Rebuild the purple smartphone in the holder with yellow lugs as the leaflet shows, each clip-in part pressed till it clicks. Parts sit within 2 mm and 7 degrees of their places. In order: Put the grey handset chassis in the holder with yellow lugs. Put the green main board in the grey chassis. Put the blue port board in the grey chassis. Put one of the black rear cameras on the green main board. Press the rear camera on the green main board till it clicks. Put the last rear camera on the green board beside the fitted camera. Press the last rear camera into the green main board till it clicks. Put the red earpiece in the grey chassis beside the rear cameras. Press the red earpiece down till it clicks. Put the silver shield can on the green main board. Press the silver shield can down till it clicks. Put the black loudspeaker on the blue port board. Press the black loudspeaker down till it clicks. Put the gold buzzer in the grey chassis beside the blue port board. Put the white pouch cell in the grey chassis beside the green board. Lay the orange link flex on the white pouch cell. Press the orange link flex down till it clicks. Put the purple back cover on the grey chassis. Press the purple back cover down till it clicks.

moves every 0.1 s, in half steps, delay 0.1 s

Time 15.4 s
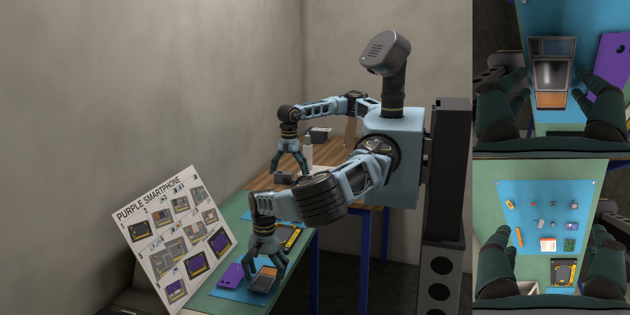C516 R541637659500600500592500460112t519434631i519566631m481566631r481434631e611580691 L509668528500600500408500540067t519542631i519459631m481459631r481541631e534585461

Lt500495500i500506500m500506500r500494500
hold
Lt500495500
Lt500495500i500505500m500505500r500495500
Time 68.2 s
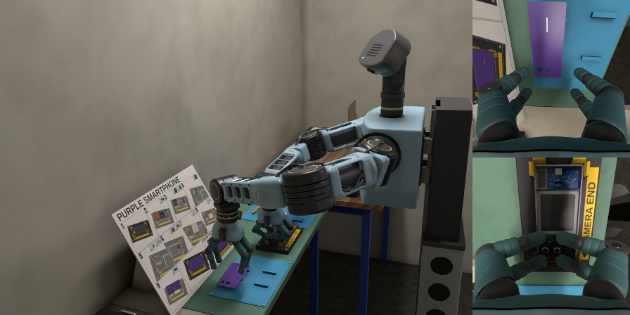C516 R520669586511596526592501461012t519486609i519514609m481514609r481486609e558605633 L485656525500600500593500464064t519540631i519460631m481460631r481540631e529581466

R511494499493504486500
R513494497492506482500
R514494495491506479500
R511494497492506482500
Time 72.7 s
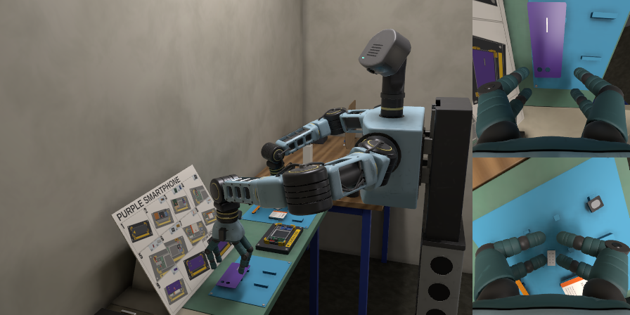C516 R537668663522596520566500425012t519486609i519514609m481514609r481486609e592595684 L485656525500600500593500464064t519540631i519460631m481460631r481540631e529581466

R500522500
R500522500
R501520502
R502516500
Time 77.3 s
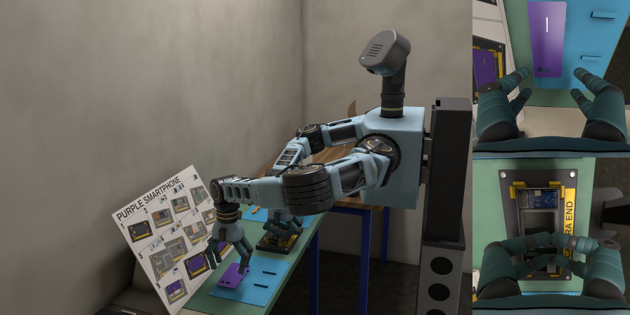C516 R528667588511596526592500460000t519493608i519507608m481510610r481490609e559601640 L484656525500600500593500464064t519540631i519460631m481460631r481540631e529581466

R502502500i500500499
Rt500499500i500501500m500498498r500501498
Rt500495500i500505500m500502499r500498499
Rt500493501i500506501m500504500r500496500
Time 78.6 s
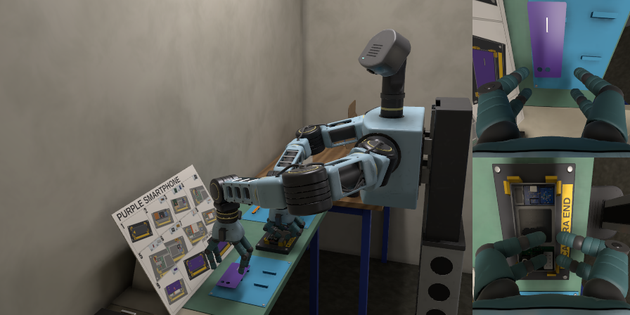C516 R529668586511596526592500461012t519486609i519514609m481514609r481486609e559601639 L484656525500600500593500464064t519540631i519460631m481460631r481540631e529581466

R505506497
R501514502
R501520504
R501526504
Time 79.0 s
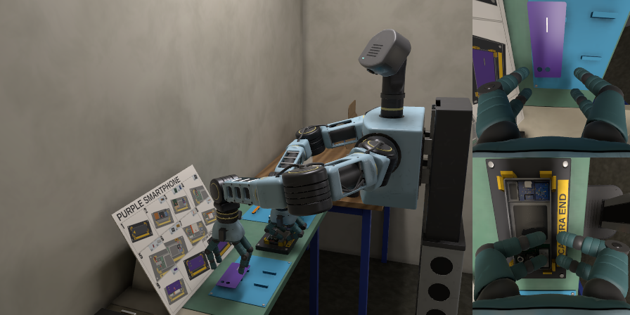C516 R530669585511596526592500460012t519486609i519514609m481514609r481487608e558602638 L485656525500600500593500464064t519540631i519460631m481460631r481540631e529581466

R503528503
R504524501r500496506
Rr500494509
Rr500493511
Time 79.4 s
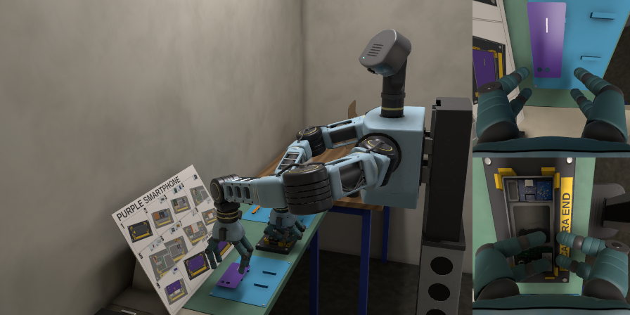C516 R530671586510596525592501460012t519486609i519514609m481514608r481490602e559603638 L485656525500600500593501464064t519540631i519460631m481460631r481540631e529581466

Rr500491512
Rr500490513
R506514500m500501502r500489515
R506500500r500487516
R506482501r500486517
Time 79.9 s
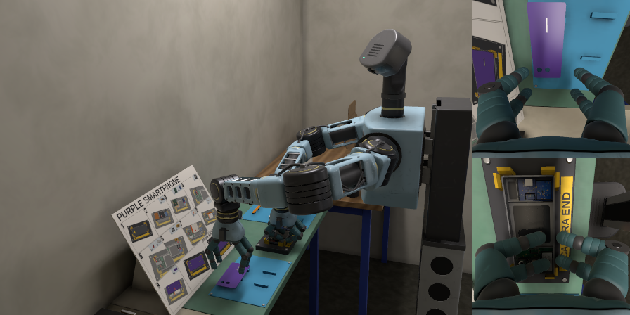C516 R529671586510597524592501460012t519486609i519514609m481514609r481490602e559603639 L485656525500600500593500464064t519540631i519460631m481460631r481540631e529581466

R507450506505502497500r500485516
R510424519503508497500t500498500i500502500m500501499r500484512
R524422552502528499500r500491504e506448555
R541440589502550499500r500504494e524452591
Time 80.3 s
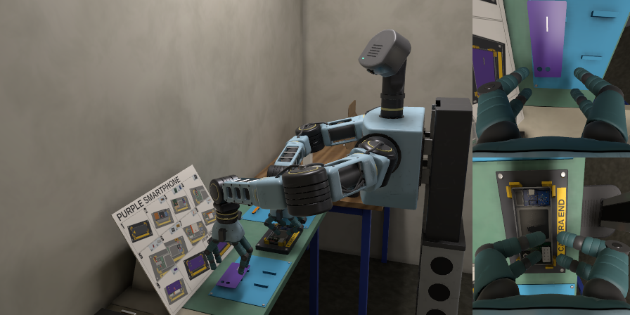C516 R531662587511596525591500458014t519485609i519515609m481515610r481476619e558600640 L484656525500600501593500464064t519540631i519460631m481460631r481540631e529581466

R555468617502566499500r500508491
R559488631500574498500r500508492
R562500636501578496500
R562506636501578496500
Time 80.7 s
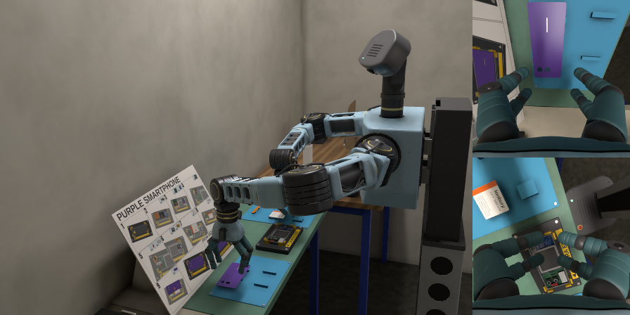C516 R539656606519596519568500427016t519484609i519516609m481515609r481483611e565594659 L485656525500600500593500464064t519540631i519460631m481460631r481540631e529581466

R563506634501578496500r500501499
R563506634500578498500
R565506634500578498500
R565508634500576498500
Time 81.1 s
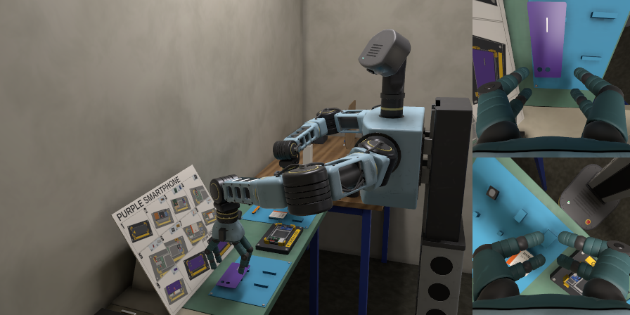C516 R550657629527596507528499404016t519484609i519516609m481515609r481484609e584594679 L485656525500600501593500464064t519540631i519460631m481460631r481540631e529581466

R562510629501572496500
R556516620501568496500
R546528596502556499500
R534538571502540499500
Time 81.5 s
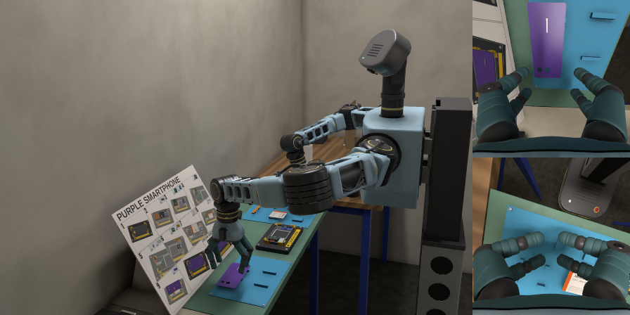C516 R560660651529596495485499401016t519484609i519516609m481515609r481484609e607593690 L485656525500600500593500464064t519540631i519460631m481460631r481540631e529581466

R521538540502524499500
R512532519
hold
hold
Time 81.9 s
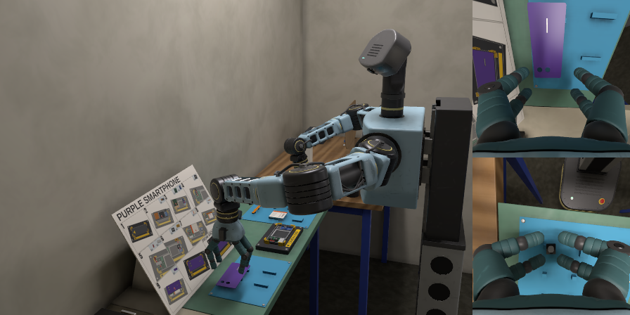C516 R563666658528595491471500404016t519484609i519516609m481515609r481484609e616593691 L485656525500600500593500464064t519540631i519460631m481460631r481540631e529581466

R502502500
hold
hold
R500510500
R500520500
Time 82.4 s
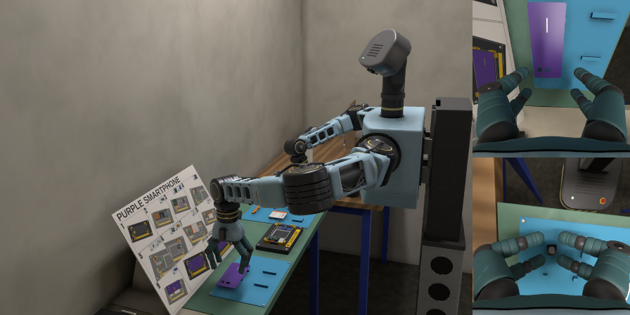C516 R563667658528596491471500404016t519484609i519516609m481515609r481484609e616594691 L485656525500600500593500464064t519540631i519460631m481460631r481540631e529581466

R500526500
R500524500
hold
hold
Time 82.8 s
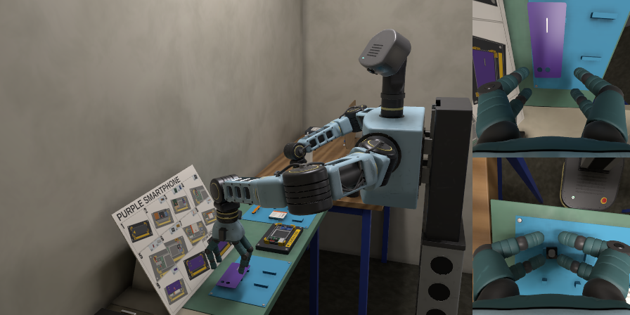C516 R563671658528595491471500404016t519484609i519516609m481515609r481484609e615595691 L485656525500600500593500464064t519540631i519460631m481460631r481540631e529581466

hold
Rt500505500i500495500m500495500r500505500
hold
Rt500505500i500495500m500495500r500505500
Rt500505500i500495500m500495500r500505500
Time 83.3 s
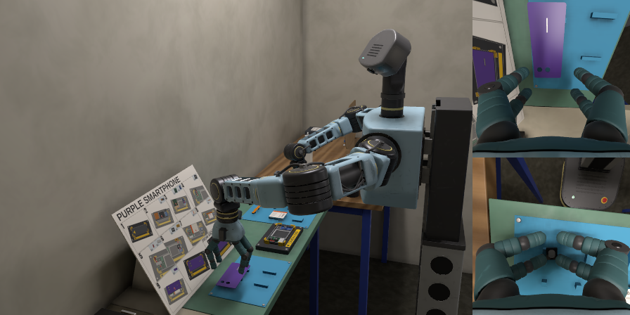C516 R563671658528596491471500404010t519488609i519513609m481512609r481487609e615595691 L485656525500600500593500464064t519540631i519460631m481460631r481540631e529581466

Rt500505500i500495500m500497500r500503500
Rt500505500i500495500m500500499r500500499
Rt500502500m500499499r500502499
Rt500501499i500498498m500496498r500504497
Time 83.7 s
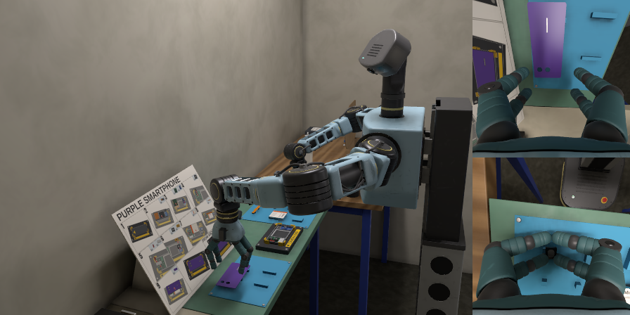C516 R563671658528596492471500404000t519493609i519508609m481511610r481488610e615595691 L485656525500600500593500464064t519540631i519460631m481460631r481540631e529581466

Rt500500498i500499498m500496498
hold
Rt500500499
hold
R502498499500498500500
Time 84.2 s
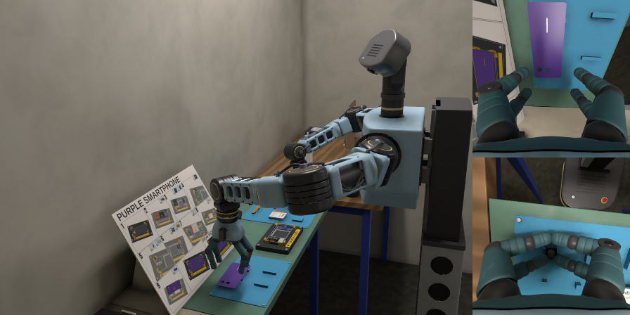C516 R563671658528596492471500404000t519493608i519507608m481511610r481488610e615595691 L485656525500600500593500464064t519540631i519460631m481460631r481540631e529581466

R500486492500494500500
R493472480500484500500t500502499i500497498m500494496r500506496
R476466450500462500500t500503498i500495497m500492495r500508495
R459468417500436500500t500502499i500497498m500494496r500506496
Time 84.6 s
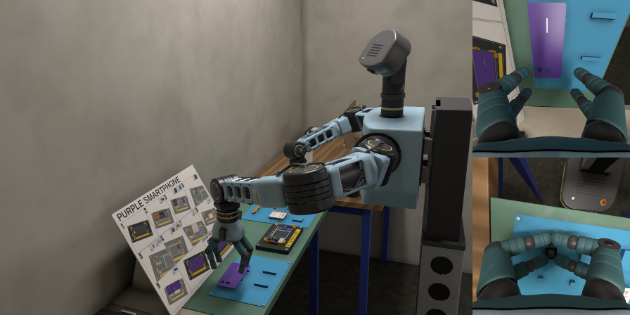C516 R562668656529596493477500403000t519493608i519507608m481511610r481488610e614595691 L485656526500600500593500464064t519540631i519460631m481460631r481540631e529581466

R446474389500414500500t500499500i500500499m500496498r500504498
R440480373500402500500t500499500r500504497
R437486368500396502500t500501500
R437488366500396502500t500501500e364502411
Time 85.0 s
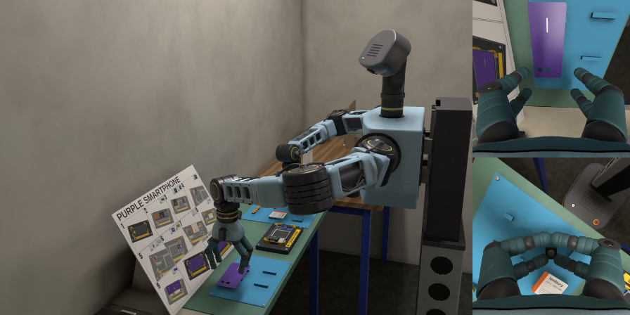C516 R552664638529595509528500404000t519493608i519507608m481511610r481488610e596597685 L484656525500600500593500464064t519540631i519460631m481460631r481540631e529581466

R440490371498398501500t500502499i500497498m500494496r500506496
R444492378498404500500i500498499
R453500395498416501500t500501500i500499500m500496498r500504498
R462508414500432502500t500500501m500496497
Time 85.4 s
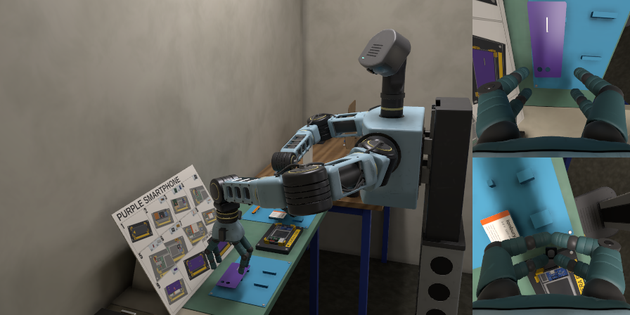C516 R541663616519595523578500437000t519494608i519507608m481511610r481488610e573597669 L484656525500600500593500464064t519540631i519460631m481460631r481540631e529581466

R475516444500454502500t500500499
R485520469500474502500t500500499
R495516488
hold
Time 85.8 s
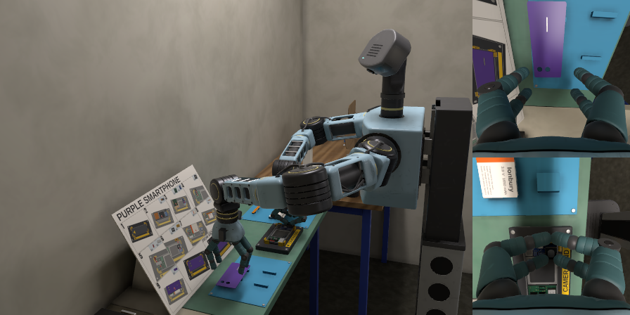C516 R536665606512595528592500460000t519493608i519507608m481511610r481488610e565598658 L485656525500600500593500464064t519540631i519460631m481460631r481540631e529581466

Rt500502499i500497498m500494496r500506496
Rt500503498i500495496m500492494r500508494
Rt500502499i500498498m500494496r500506496
R504500501t500500501i500501500m500496498r500504497
R503504503496500501500t500500501
R503508503493498502500
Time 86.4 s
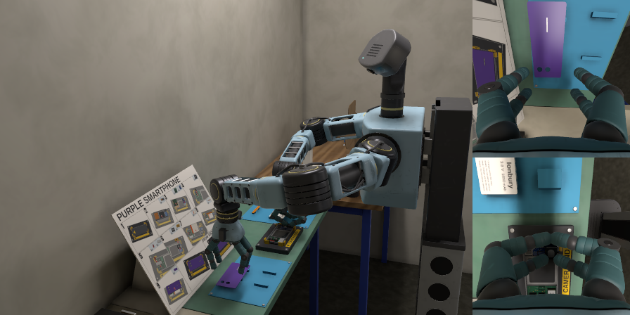C516 R536666606511595527592500461000t519493608i519507608m481511610r481488610e565598657 L485656525500600500593500464064t519540631i519460631m481460631r481540631e529581466

R501512502493498504500t500501499i500498499m500495497r500505497
R501514502t500502498i500496497m500493495r500507495
Rt500503497i500495496m500492494r500508494
Ri500496497
